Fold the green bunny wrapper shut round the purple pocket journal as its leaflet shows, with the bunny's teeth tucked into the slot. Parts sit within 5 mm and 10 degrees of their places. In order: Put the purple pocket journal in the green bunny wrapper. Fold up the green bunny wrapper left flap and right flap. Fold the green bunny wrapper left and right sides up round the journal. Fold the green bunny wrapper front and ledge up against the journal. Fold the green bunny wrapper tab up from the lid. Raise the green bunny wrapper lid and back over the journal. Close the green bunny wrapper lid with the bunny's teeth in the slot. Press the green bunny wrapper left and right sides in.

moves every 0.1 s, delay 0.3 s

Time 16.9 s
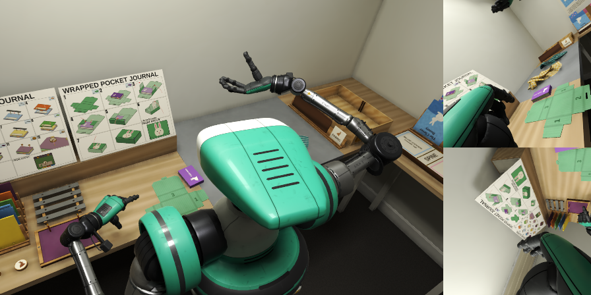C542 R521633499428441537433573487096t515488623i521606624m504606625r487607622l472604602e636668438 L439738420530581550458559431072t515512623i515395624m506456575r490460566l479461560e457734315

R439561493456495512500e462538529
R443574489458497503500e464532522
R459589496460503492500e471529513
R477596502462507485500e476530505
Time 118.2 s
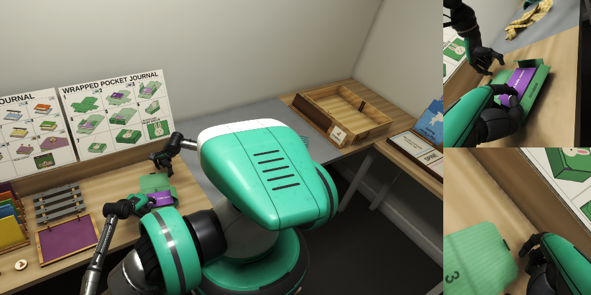C542 R461763494514598485433521571042t515508617i515586618m506544574r490541566l479539560e550703457 L449765437505599513466514407000t533422594i529389621m505460564r490462559l478462554e431723326

hold
R499501501 L499505499
R498502502 L499497499i498510504
R497503502 L504494501
R498504500 L512496502
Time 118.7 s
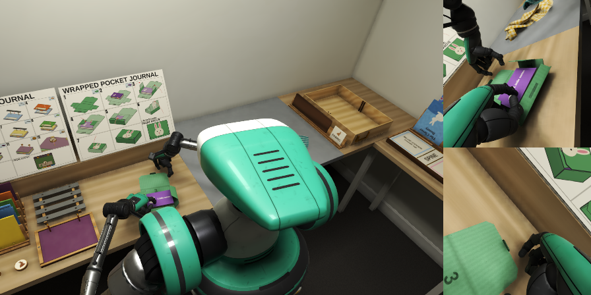C542 R461763495514598484433521571042t515508617i515586618m506544574r490541566l479539560e550703457 L449764437505599512466513407000t533422594i529390621m505460564r490462559l478462554e431723326

R500504498 L514501502i500506502
R501504498 L509506501i501501500
R501504499 L503511500i502499499
R500504500 L501515499i502497499
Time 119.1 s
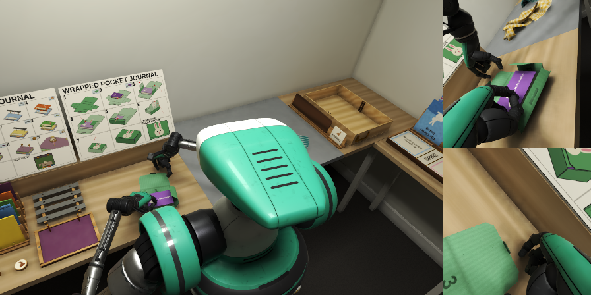C542 R460765495515598484433521571042t515508617i515586618m506544574r490541566l479539560e549703457 L452763438503600509467510406000t533422594i526398624m505460564r490462559l478462554e432724328

R500504500 L501516499i502498499
L501514499i502501500
Li502502501
Ri501499501
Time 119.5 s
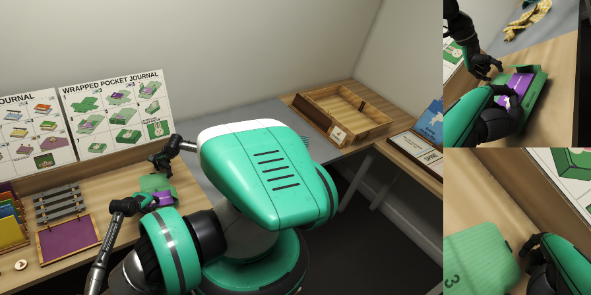C542 R460765494514598485433521571042t515508617i514586618m506544574r490541566l479539560e549703456 L453764438504599512467513407000t533422594i527391622m505460564r490462559l478462554e432724327

Li502504502
Li502505502
R501504498 Lt499500501
R503504494
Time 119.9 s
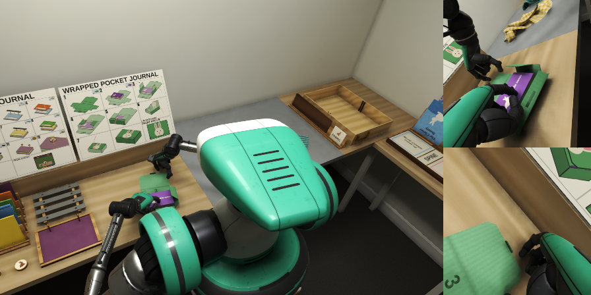C542 R460765494514598485433520572042t515508617i515586618m506544574r490541566l479539560e549703456 L453764438504599513467513407000t533422594i528389621m505460564r490462559l478462554e433724327

R503504492e506500502
R503503494 Li502505502
R502503496 Li502506502
R501502498
R501499499
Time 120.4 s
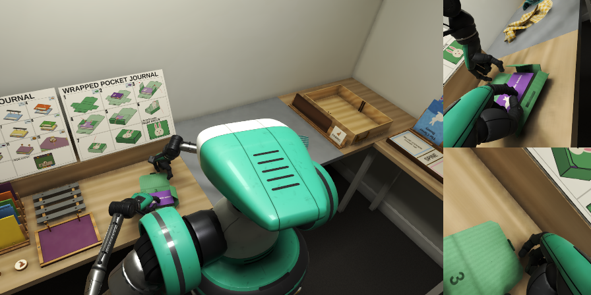C542 R461765492514598486433520572042t515508617i515586618m506544574r490541566l479539560e552703457 L453764438504599513467514407000t532422595i529389621m505460564r490462559l478462554e433724327

R501492499
R501485497 Lt501500500
R501479495i501497500
R502478491i501495500
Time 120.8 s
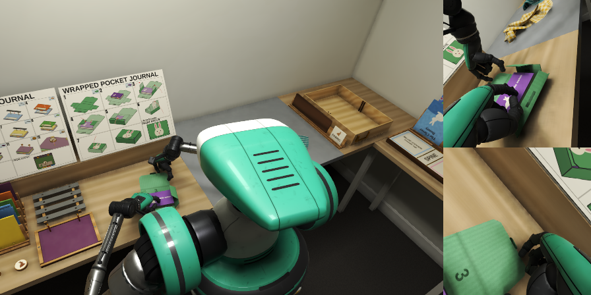C542 R461764491514598485433521571042t515508617i515587619m506544574r490541566l479539560e552703458 L453764438505599513467514407000t532422595i529390621m505460564r490462559l478462554e433724327

R503478487 Li501506503
R504480483i502493499
R505482480499499499500i502491499
R506486477 Li501505502
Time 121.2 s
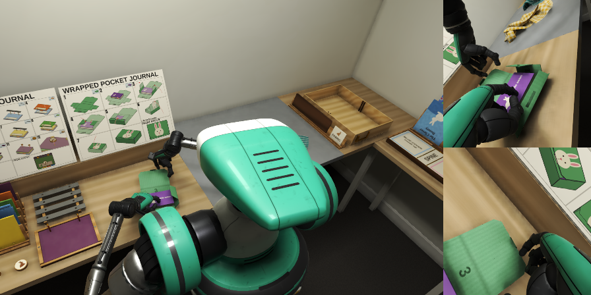C542 R462755488514598485433520572044t515508617i514590619m506544574r490541566l479539560e555701460 L453764438505599513467514407000t533422595i529390621m505460564r490462559l478462554e433724327

R507491475i502493500 Li501504501
R507495474e509500502
R507499473 Lt499500500
R508505476i500499501 Li501507502
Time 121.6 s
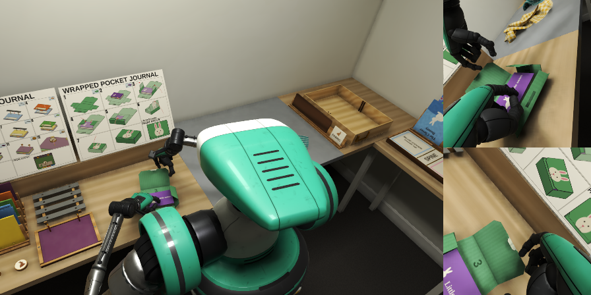C542 R464747479514598486433520571041t515508617i516584617m506544574r490541566l479539560e559701461 L453764438505599513467514407000t533422595i529390622m505460564r490462559l478462554e433724327

R508511479i499500501
R508514483i499501501
R507515485i499502500
R505515487i499502500
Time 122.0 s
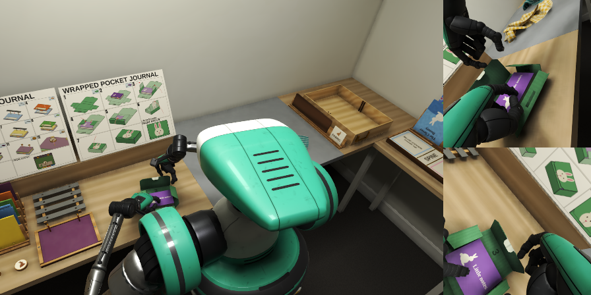C542 R468747468515598485433521571039t515508617i517581618m506544574r490541566l479539560e563703461 L453764438505599513467514407000t532422594i529389621m505460564r490462559l478462554e433724327

R504515488i499502500 Li501507503
R503512492i499501500
R502507497 Lt501501500i501508503
Ri500501500
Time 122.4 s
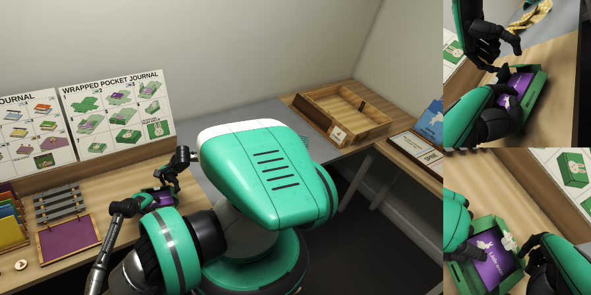C542 R471753461515598485433521571041t515508617i515584618m506544574r490541566l479539560e565706459 L453764438505599513467514407000t532422594i529389621m505460564r490462559l478462554e433724327

Li500508503
hold
R500496507500499500500
R500488517500496500500
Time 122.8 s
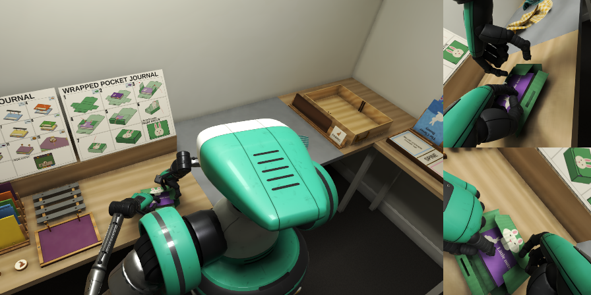C542 R472755460515598485433521571041t515508617i514585618m506544574r490541566l479539560e566707459 L453764438505599513467514407000t533422594i529390621m505460564r490462559l478462554e433724327

R500482530499492500500 Lt500499500
R501479540498489499500 Li501508502
R499484547498488498500
R497494551497487497500e488483506 Li501508502
